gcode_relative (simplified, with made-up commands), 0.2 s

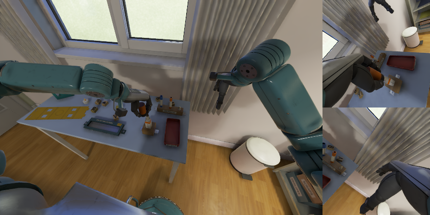R 565 -107 247, 0 0 -100, 100 0 0, 96, tips 15 -12 123, 21 106 124, 4 106 125. L 432 185 198, 0 0 -100, -90 45 0, 21, tips 15 -30 124, 24 -65 125, 6 -66 125. Base. Camera 167 23 547, 66 20 -73, 29 -96 0

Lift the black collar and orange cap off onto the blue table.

T2 G91 G1 X-18.5 Y-0.8 Z-5.2 A0.1 B-0.2 C-8.3 S5.7
